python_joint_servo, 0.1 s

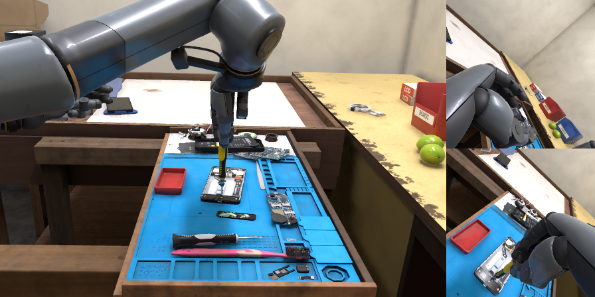R joints 64 32 -26 55 82 -81 -50, 722 -149 124, 2 7 -100, 31 95 7, 3, tips 16 35 123, 24 56 124, 6 54 124, -14 43 56. L joints 121 14 -127 114 -145 100 60, 549 22 160, 89 -45 -2, -45 -89 -5, 43, tips 17 -17 124, 26 -76 125, 6 -76 125, -13 -40 67. Torso joints 496. Camera 451 -746 353, 39 85 -36, 91 -40 3
right.servo_j([1.124, 0.557, -0.461, 0.966, 1.433, -1.420, -0.869])
right.gripper.move(0.003)
right.move_thumb(0.016, 0.035, 0.123)
right.move_index(0.024, 0.056, 0.124)
right.move_middle(0.006, 0.054, 0.124)
right.move_ring(-0.014, 0.043, 0.056)
left.servo_j([2.117, 0.253, -2.214, 1.988, -2.534, 1.750, 1.044])
left.gripper.move(0.043)
left.move_thumb(0.017, -0.017, 0.124)
left.move_index(0.026, -0.076, 0.125)
left.move_middle(0.006, -0.076, 0.125)
left.move_ring(-0.013, -0.040, 0.067)
torso.move(0.496)

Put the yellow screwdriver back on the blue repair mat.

right.servo_j([0.998, 0.612, -0.473, 1.219, 1.277, -1.287, -0.498])
right.gripper.move(0.000)
right.move_thumb(0.018, 0.045, 0.120)
right.move_index(0.024, 0.050, 0.123)
right.move_middle(0.006, 0.050, 0.123)
left.servo_j([2.117, 0.254, -2.214, 1.987, -2.534, 1.749, 1.043])
left.move_ring(-0.013, -0.040, 0.066)
